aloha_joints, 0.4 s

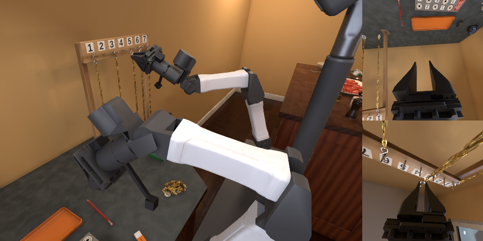R joints 34 22 76 -38 109 -39, 588 -38 1314, 86 20 47, 2 91 -42, 13. L joints -11 -22 104 48 89 -3, 370 360 1110, 76 14 -63, -15 99 3, 32. Camera 30 572 1497, 42 -76 -50, -86 -50 4
[-0.189, -0.384, 1.811, 0.832, 1.561, -0.053, 0.42, 0.599, 0.387, 1.318, -0.657, 1.897, -0.679, 0.17]

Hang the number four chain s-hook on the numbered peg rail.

[-0.189, -0.384, 1.811, 0.832, 1.561, -0.053, 0.42, 0.591, 0.407, 1.298, -0.663, 1.895, -0.679, 0.14]
